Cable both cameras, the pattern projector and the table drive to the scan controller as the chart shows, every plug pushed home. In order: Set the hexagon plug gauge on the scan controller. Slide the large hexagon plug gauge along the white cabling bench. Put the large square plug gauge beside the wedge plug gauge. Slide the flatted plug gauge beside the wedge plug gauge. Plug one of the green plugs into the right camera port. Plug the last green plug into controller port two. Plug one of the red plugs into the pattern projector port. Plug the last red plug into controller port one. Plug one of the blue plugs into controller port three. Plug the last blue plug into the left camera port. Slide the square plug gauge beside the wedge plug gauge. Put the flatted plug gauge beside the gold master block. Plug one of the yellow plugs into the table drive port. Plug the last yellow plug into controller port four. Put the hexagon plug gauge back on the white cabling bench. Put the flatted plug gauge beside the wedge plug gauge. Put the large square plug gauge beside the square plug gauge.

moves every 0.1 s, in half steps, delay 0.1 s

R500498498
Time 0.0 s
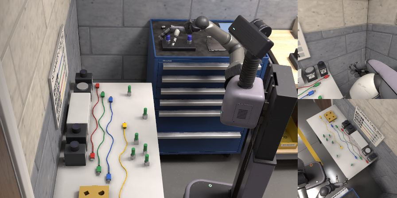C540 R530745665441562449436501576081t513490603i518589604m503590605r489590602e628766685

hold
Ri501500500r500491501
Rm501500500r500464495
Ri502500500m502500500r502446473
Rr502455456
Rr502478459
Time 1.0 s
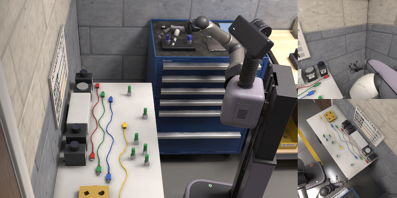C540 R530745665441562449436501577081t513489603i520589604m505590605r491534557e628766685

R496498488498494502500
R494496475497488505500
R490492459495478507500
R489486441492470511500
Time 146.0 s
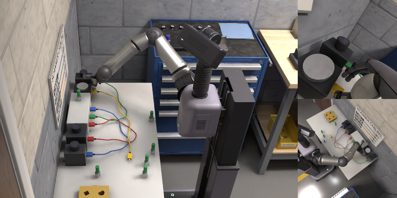C540 R438802638470595499497500600031t512518604i520562605m507562605r491535549e513724639

R514458500t500499501r500500504
R508480499t500500501
hold
hold
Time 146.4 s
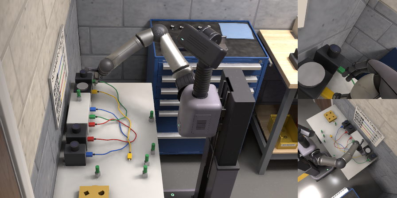C540 R440793638470595499497500600034t512516604i520562605m506563605r491534555e518721640

B499499500
B492495500
B478488500
B465481500
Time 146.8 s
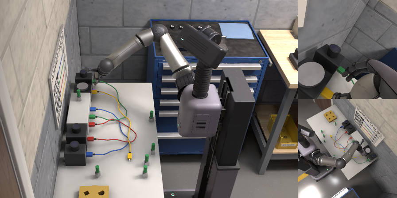C540 R441794638471596499497500600034t512516605i520562605m506563605r492534555e519721641

B459477501
B459477501
B466481500
B480488500
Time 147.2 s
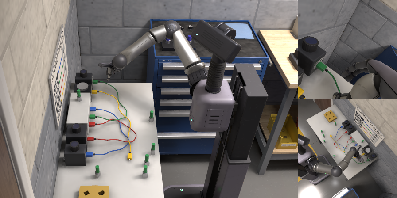C540 R458793649470595499497500600034t512516605i520562605m506563605r492534555e535721651

hold
hold
hold
hold
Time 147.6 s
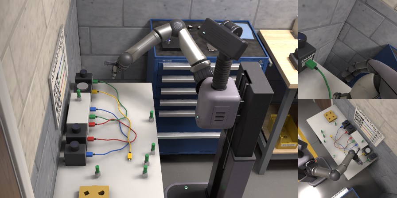C540 R462793652470596499497500600034t512516605i520562605m506563605r492534555e539721654

hold
hold
hold
hold
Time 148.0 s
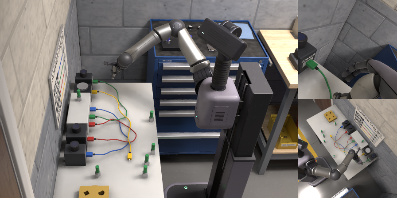C540 R462793652470595499497500600034t512516605i520562605m506563605r492534555e539721654

R506500475500484500500
R514502447500468500500
R521504416500458500500
R526504397498454502500
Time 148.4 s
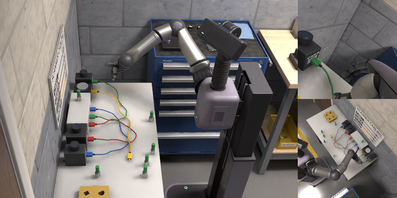C540 R462794648471596497489500599034t512516605i520562605m506563605r492534555e540721655

R528506384498454500500
R529506378498454500500
R529508376500454500500
R529508376500454500500
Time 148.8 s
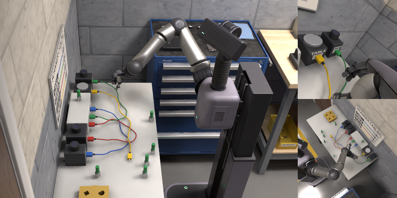C540 R467795628472595488461500592034t512516605i520562605m506563605r492534555e541718652

R529506376498454500500
R529506376498454500500
R529506376498454500500
R529506376498454500500
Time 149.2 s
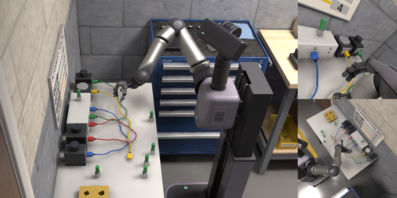C540 R472796606476595481437500577034t512516605i520562605m506563605r492534555e538715646

R529506376498452500500
R529506376498452500500e469498454
R529506376498454500500e468502450
R529506376498454500500
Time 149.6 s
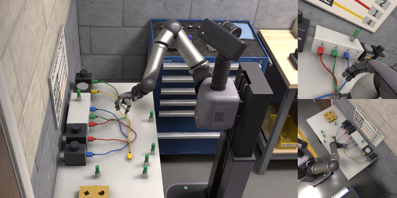C540 R478798583483595474417500556034t512516605i520562605m506563605r492534555e532713637

R529506376498454500500
R529506376498454500500
R528508380498454500500
R527510386498454500500
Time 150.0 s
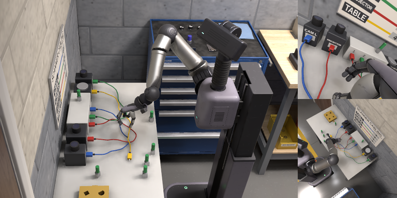C540 R483799561491595470405500530034t512516605i520562605m506563605r492534555e527714626

R522512405498454500500
R515510427498458502500
R510506458498472502500
hold
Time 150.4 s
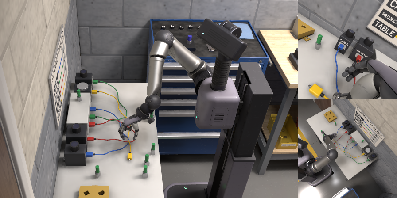C540 R487801543500595468400500502034t512516605i520562605m506563605r492534555e523716617

R503500495500496500500
hold
hold
R501518484498506500500
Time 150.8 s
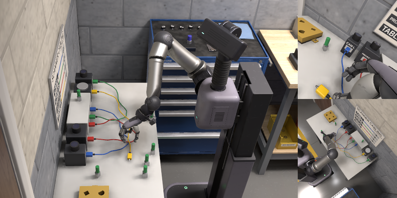C540 R488801541501595468400500496034t512516605i520562605m506563605r492534555e522716616

R503538467496510501500
R504566463496512501500
R504580471498510500500
R502578486
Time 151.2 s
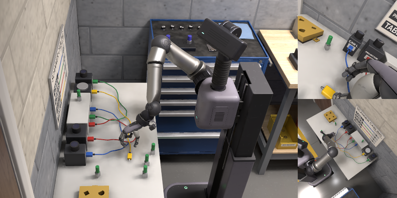C540 R488807536500594466400500500034t512516605i520562605m506563605r492534555e519720610

R501564494e471550482
R502538500e481534495
Re492516499
R502502500
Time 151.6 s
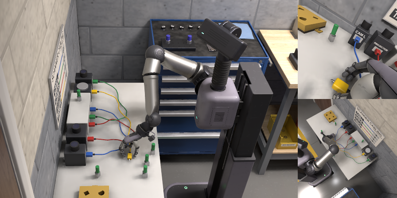C540 R488820535499594466400500503034t512516605i520562605m506563605r492534555e513729605

Rt500505500i500497501m500497501
Rt500512500i500489501m500489501
Rt500512500i500488500
Rt500503499i499497499m499498499
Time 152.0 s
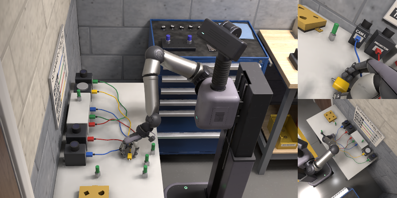C540 R488820535498594466400499503027t512520605i520559606m506560605r492534555e513730605

Rt501513496i499492497m499494497r500500499
Rt503525490i498488496m499489495r500500497
R500496500i498487496
R498476500t503521492m500491497
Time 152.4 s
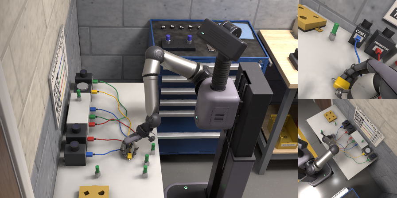C540 R488820535499594466400500503015t512526604i520554605m505554604r492534554e513730605

R494450499500502500500r500500498
R482422501500510500500r500500498
R466404503500520500500m499491496r500500498
R444400507500532500500
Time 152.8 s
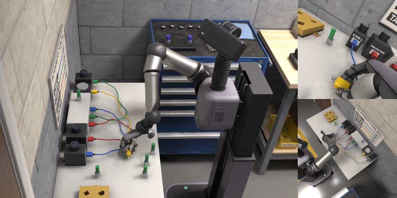C540 R487813535498594466400500505015t512527604i520554605m506554605r492534551e516725607

R425410514500540500500r500501498
R411430528500544500500
R406448547500546500500
R414470572500546500500r500501498
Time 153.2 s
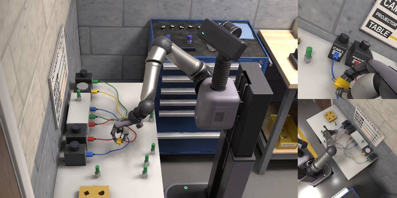C540 R474797537491594467404500527015t512527604i519554605m505554605r492535549e521718608

R429488592500546500500
R450502607500546500500
R465508615500546502500
R480514619500546502500
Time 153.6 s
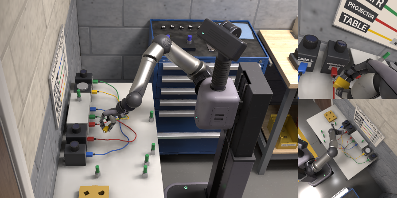C540 R460793553482594471416501554015t512527604i519554605m505554605r492536547e520718612

R489516621502546502500
R495520622502546500500t502521492r500501500
R499522622502546500500
R501524621500546500500
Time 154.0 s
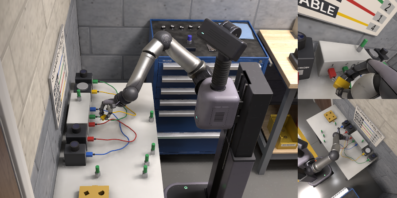C540 R457796575474594477434500575015t512527604i519554605m505554605r492536547e522718620

R501524619500546500500
R500528617500544500500
R498532616502544500500
R490538607502546500500
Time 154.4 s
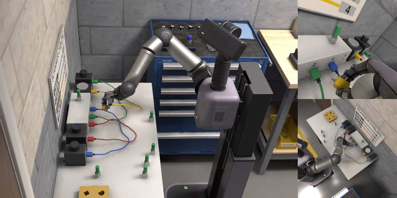C540 R456801597469594485458501591015t512527604i519554605m505554605r492537547e523719629

R482540594502546500500
R476538565502540500500
R473532537500532500500
R480518513500520500500t502522491m500490496
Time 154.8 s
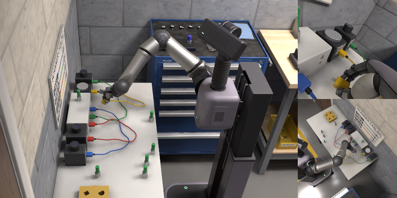C540 R453808615466594495485500599015t512527604i519554605m505554605r492537547e520724632

Rt503525489i499486495m499489495
Rt502520492i499488496m499491496
hold
R502498498i498489496
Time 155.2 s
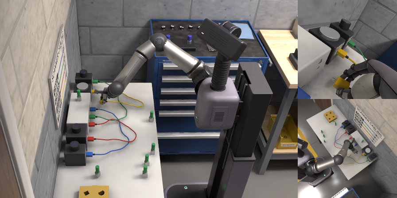C540 R451811617466594498494500600014t512527604i521553605m505554605r492537547e518727630

R499498496
R487498496500504502500
R477498494501508506500
R467500495499510506500
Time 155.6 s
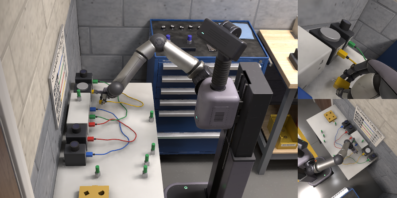C540 R449811617465594498495500600015t511527604i520553605m505554605r492537547e517728630

R465500493499510506500
R469498497
R477496497t503522491i498488496m500490496
R481498497500500502500t503521492i498489496m500491496
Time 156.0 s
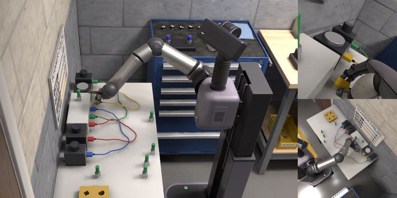C540 R443811616463593499500501600015t511527604i520553605m505554605r492537547e514731626

R485498496
R489498498
Rt503522491i498488496m500490496
Rt504525489i498487495m500489495
